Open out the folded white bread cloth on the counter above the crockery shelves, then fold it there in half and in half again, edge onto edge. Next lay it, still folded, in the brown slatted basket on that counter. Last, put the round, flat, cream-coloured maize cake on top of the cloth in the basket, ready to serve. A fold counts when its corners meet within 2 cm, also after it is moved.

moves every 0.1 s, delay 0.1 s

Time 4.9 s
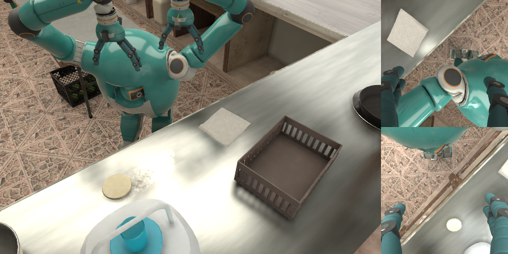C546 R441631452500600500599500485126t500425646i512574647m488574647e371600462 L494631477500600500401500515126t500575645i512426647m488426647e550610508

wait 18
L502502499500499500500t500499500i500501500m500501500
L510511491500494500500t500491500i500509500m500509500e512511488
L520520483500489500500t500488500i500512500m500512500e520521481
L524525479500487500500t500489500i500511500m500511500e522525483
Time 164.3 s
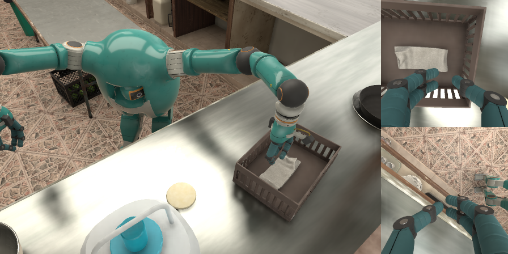C546 R361670395500600500518500598003t500490645i512510647m488509647e327635457 L569668382505600494431499427023t500522645i512481646m488482646e554631457

L515508510i500499500m500499500
L509512506501500500500
L505516504502500501500
L503522503
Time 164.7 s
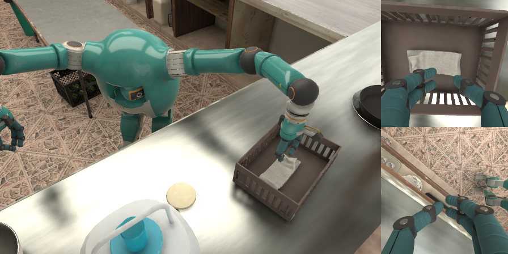C546 R361670395500600500518500598003t500490645i512510647m488509647e327635457 L576671386504600495431499427026t500522646i512479647m488479647e557634460

L502528501502499502500
L501533500503500502500
L501532500503500502500
L500520500
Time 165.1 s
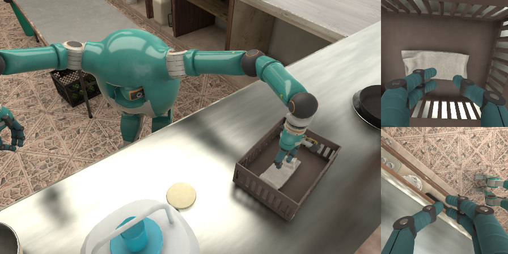C546 R361670395500600500518500598003t500490645i512510647m488509647e327635457 L578684388502600499431500427026t500522646i512479647m488479647e558637460

L500507501500500501500
hold
L500499500
L498500498
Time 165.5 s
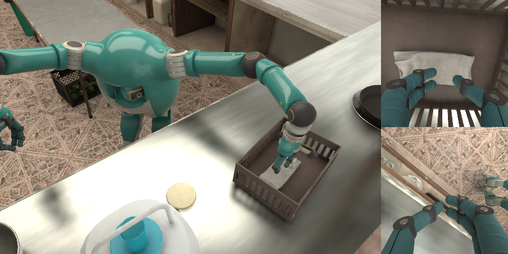C546 R361670395500600500518500598003t500490645i512510647m488509647e327635457 L578689388500600500431500427026t500522646i512479647m488479647e559638460

L490502490
L483504483
L484508483
L489512489501500499500
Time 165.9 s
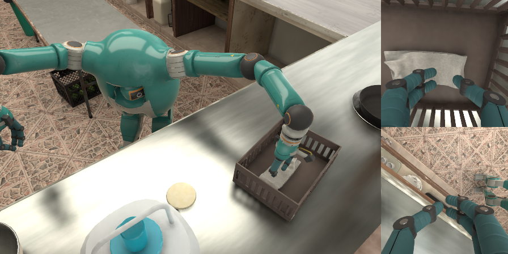C546 R361670395500600500518500598003t500490645i512510647m488509647e327635457 L574690384500600500431500427026t500522646i512479647m488479647e557638457

L495515495
L498516498501500499500
L500515500
L501512501
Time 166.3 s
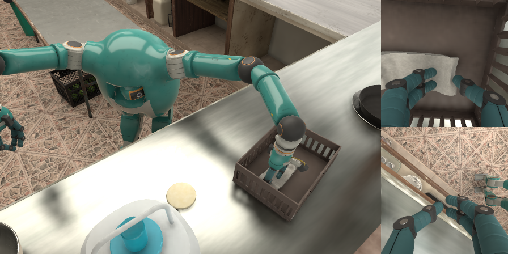C546 R361670395500600500518500598003t500490645i512510647m488509647e327635457 L571696381501600501431502427026t500522646i512479647m488479647e555639454

L501507501
hold
hold
Lm500498501
L500502500
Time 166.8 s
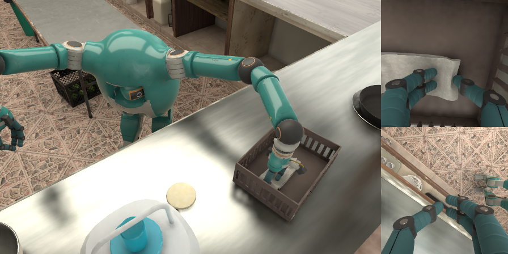C546 R361670395500600500518500598003t500490645i512510647m488509647e327635457 L571699381502600502431502427025t500522646i512480646m488480646e555640454

Li500498501
hold
L501502500m500497501
Li500498501
Lt500496500i500503501m500503501
Lt500495500i500504500m500504500
Lt500495500i500505500m500505500
L500502500500500500500t500495500i500505500m500505500
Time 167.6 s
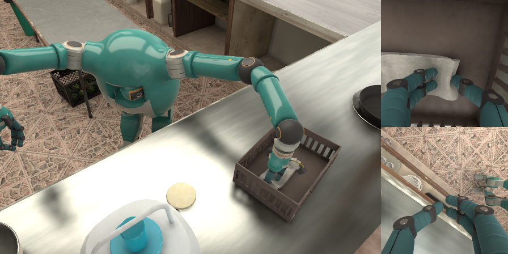C546 R361670395500600500518500598003t500490645i512510647m488509647e327635457 L571699381502600502431502427023t500520646i512481647m488481647e555640454

Lt500495500i500504500m500505500
Lt500495500i500504500m500505500
Lt500495500i500504500m500505500
Lt500495500i500504500m500505500
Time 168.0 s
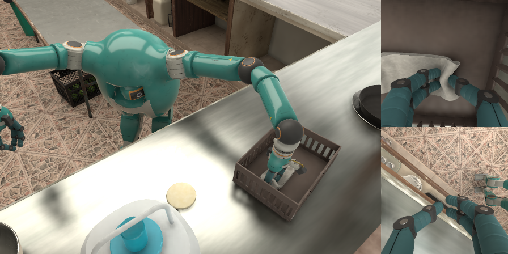C546 R361670395500600500518500598003t500490645i512510647m488509647e327635457 L571699381502600502431503427011t500514646i512486646m488486646e555640454

Lt500494499i500504500m500505500
Lt500494499i500504500m500505500
Lt500494499i500505500m500505500
Lt500499499i500505500m500501500
Li500506500
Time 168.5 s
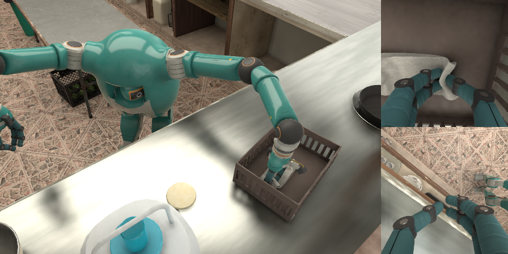C546 R361670395500600500518500598003t500490645i512510647m488509647e327635457 L571699381502600502431503427003t500510647i512490647m488491647e555640454

Li500506499
Lt500496499i500502499m500502499
Lt500492497i500503498m500505498
Lt500489496i500506497m500507497
hold
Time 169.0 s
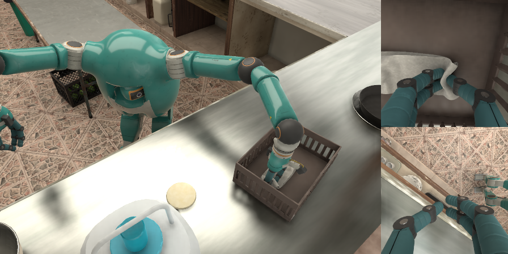C546 R361670395500600500518500598003t500490645i512510647m488509647e327635457 L571699381502600502431502427002t500511646i512492647m488492647e556640454

hold
hold
hold
L502493502
L504483503499500501500e500493504
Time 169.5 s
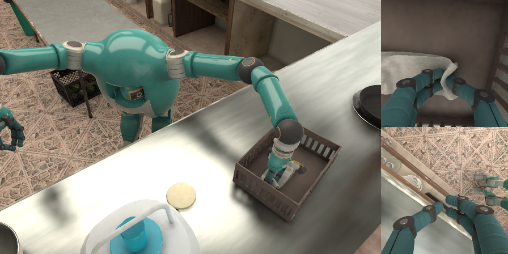C546 R361670395500600500518500598003t500490645i512510647m488509647e327635457 L571699381502600502431503427001t500510646i512492647m488492646e556640454

L505477504
L503477505499500502500
L502487503
L501496500
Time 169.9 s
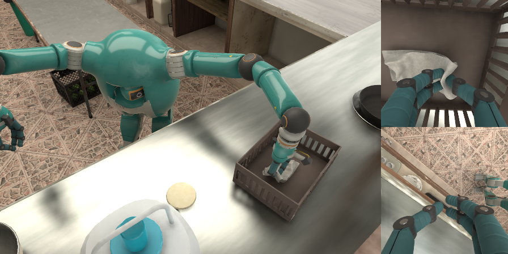C546 R361670395500600500518500598003t500490645i512510647m488509647e327635457 L572690383500600500432500427000t500510646i512492647m488493646e556637456

hold
hold
L507487508500500499500
L514474516499500499500
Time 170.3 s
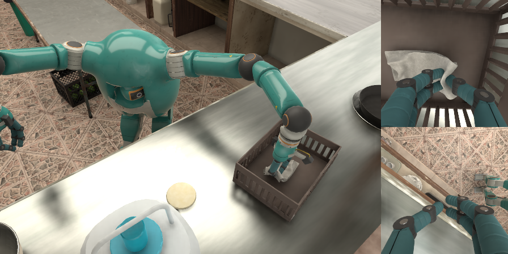C546 R361670395500600500518500598003t500490645i512510647m488509647e327635457 L573689383500600500432500427000t500510646i512492647m488493646e556637456

L516470520
L515473520499500499500
L514475520
L513476521500501499500
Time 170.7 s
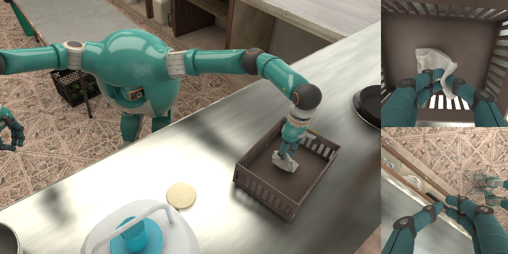C546 R361670395500600500518500598003t500490645i512510647m488509647e327635457 L580676392501600498432500427000t500510646i512492647m488493646e559636462

L513477523499501498500
L513479524
L512483525499500499500
L511488523499500499500
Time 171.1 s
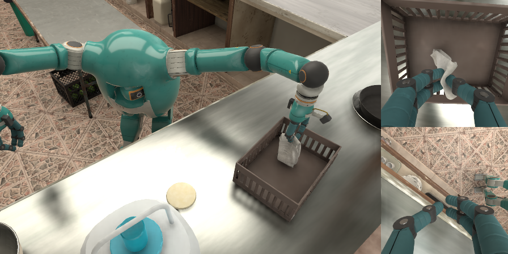C546 R361670395500600500518500598003t500490645i512510647m488509647e327635457 L586666402503600496431500427000t500510646i512492647m488493646e562636469

L508493517
L504497511
L502499508
L503499507500500499500
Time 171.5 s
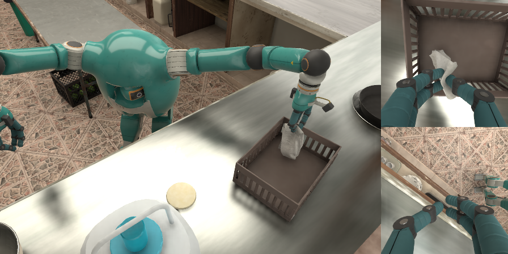C546 R361670395500600500518500598003t500490645i512510647m488509647e327635457 L588663408504600495431500427000t500510646i512492647m488493646e565639475

L503498507
L503498507
L503498507500499500500e501499507
L502498506e500497508
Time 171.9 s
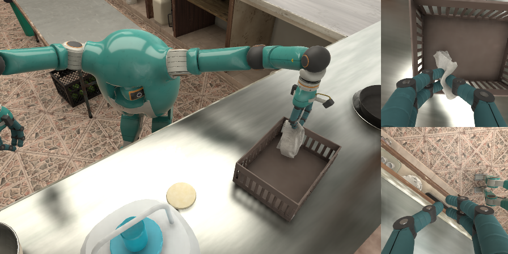C546 R361670395500600500518500598003t500490645i512510647m488509647e327635457 L590662412505600495431500427000t500510646i512492647m488493646e566640477

Le499497504
L500499501
L500499500
hold
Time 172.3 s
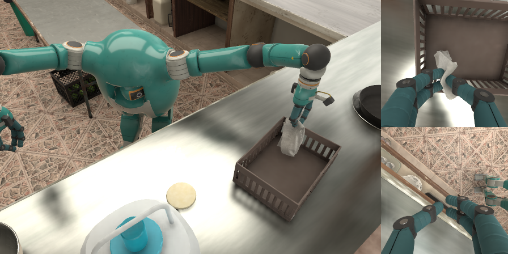C546 R361670395500600500518500598003t500490645i512510647m488509647e327635457 L590662413505600495432500427000t500510646i512492647m488493646e566639479

hold
hold
hold
hold
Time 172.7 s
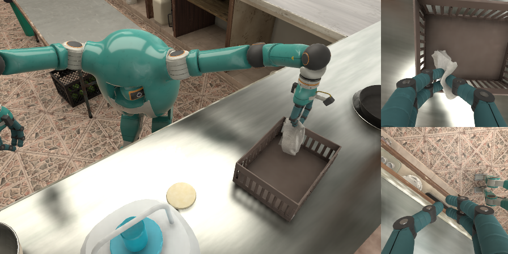C546 R361670395500600500518500598003t500490645i512510647m488509647e327635457 L590662413505600495432500427000t500510646i512492647m488493646e566639479

hold
hold
hold
hold
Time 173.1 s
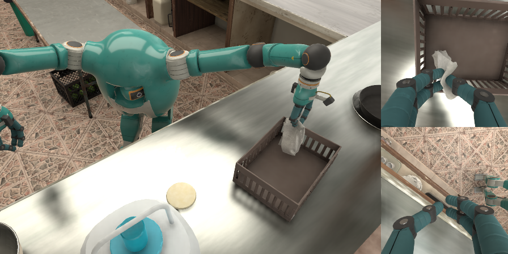C546 R361670395500600500518500598003t500490645i512510647m488509647e327635457 L590662413505600495432500427000t500510646i512492647m488493646e566639479

hold
hold
hold
hold
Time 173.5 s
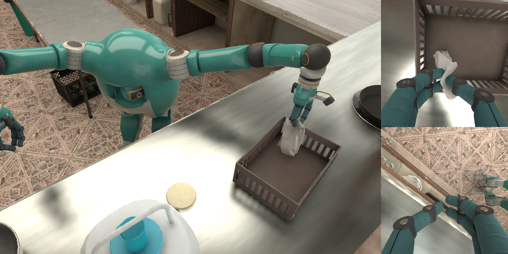C546 R361670395500600500518500598003t500490645i512510647m488509647e327635457 L590662413505600495432500427000t500510646i512492647m488493646e566639479

hold
hold
hold
hold
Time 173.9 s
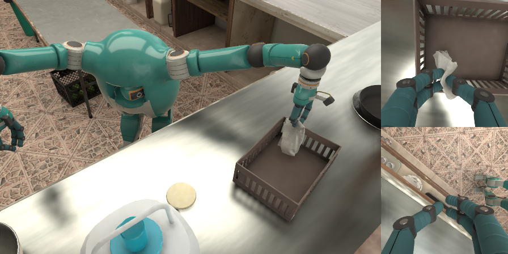C546 R361670395500600500518500598003t500490645i512510647m488509647e327635457 L590662413505600496432500427000t500510646i512492647m488493646e566639479

hold
hold
hold
L502507492499500499500
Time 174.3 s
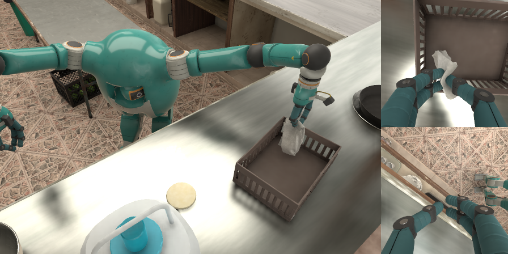C546 R361670395500600500518500598003t500490645i512510647m488509647e327635457 L590662413505600496432500427000t500510646i512492647m488493646e566639479

L503514484
L501516480
L499515479
L498515479
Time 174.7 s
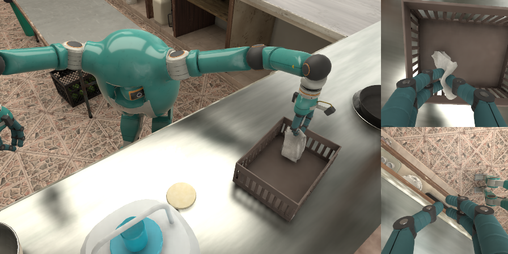C546 R361670395500600500518500598003t500490645i512510647m488509647e327635457 L591667407506600495432500427000t500510646i512492647m488493646e566639475

L497516479
L494518478500500500500
L491520477501500501500
L490520478501500501500
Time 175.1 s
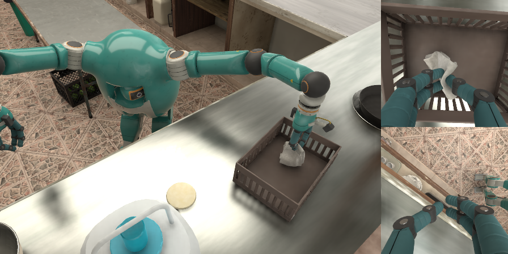C546 R361670395500600500518500598003t500490645i512510647m488509647e327635457 L589675397505600495432500427000t500510646i512492647m488493646e563640468

L489521480501500502500
L488522482501500502500
L487523482501500501500
L488522484501500501500
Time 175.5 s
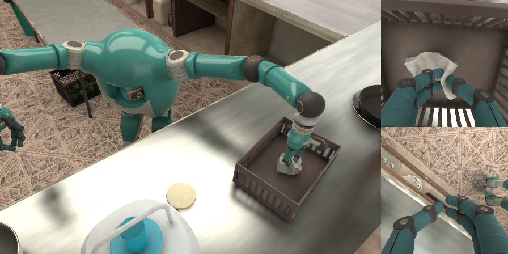C546 R361670395500600500518500598003t500490645i512510647m488509647e327635457 L583685388503600498432500427000t500510646i512492647m488493646e560642460

L489520486501500502500
L490517488
L491514490501500501500
L495508495
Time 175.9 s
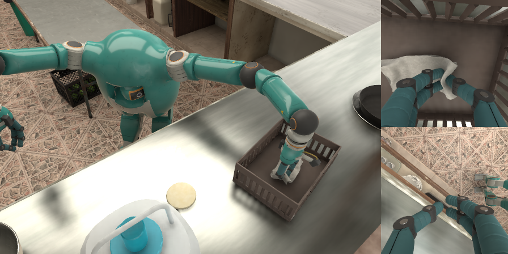C546 R361670395500600500518500598003t500490645i512510647m488509647e327635457 L579693383501600499432500427000t500510646i512492647m488493646e558645455

L498503498
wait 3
Lt500493496i500505498m500504498
Lt500500498i500498499m500498499
Lt500508499i500491500m500490500
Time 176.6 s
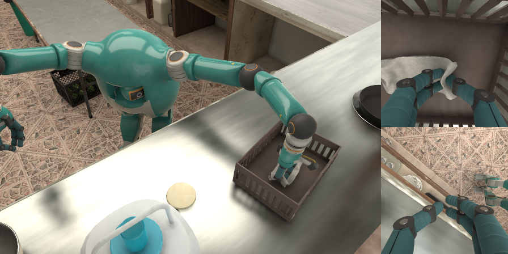C546 R361670395500600500518500598003t500490645i512510647m488509647e327635457 L578695381500600500432500427001t500510646i512492647m488493646e557646453

Lt500511500i500489500m500488501
Lt500510501i500490501m500490501
hold
Lt500502500i500498500
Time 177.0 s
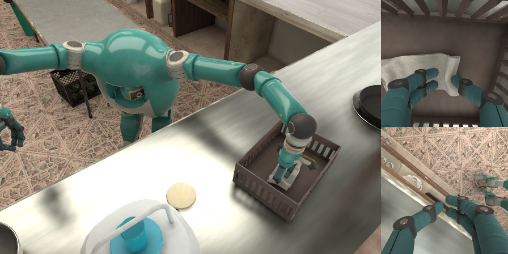C546 R361670395500600500518500598003t500490645i512510647m488509647e327635457 L578695381500600500432500427020t500519645i512482646m488482647e557646453

hold
hold
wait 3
L500496500
L500489499
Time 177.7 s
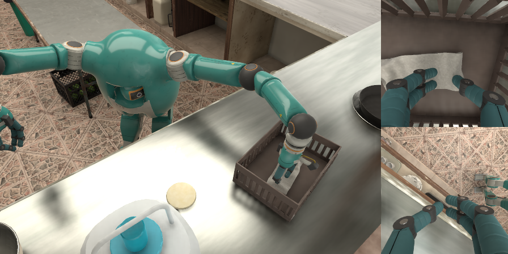C546 R361670395500600500518500598003t500490645i512510647m488509647e327635457 L578695381500600500432500427024t500521645i512480647m488480647e557646453

L499481499
L498474500
L497467502
L495461503499500499500
